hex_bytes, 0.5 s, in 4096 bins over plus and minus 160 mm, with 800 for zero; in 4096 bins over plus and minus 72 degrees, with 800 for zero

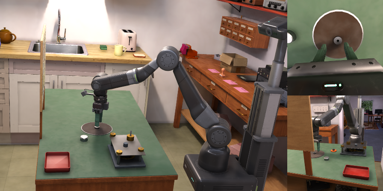R -159 755 1741, 0 100 0, 13 0 99, 50. Base. Camera 798, 3 32 95, 99 -10 0

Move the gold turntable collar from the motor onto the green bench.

4994A057A8008008008BD800800800
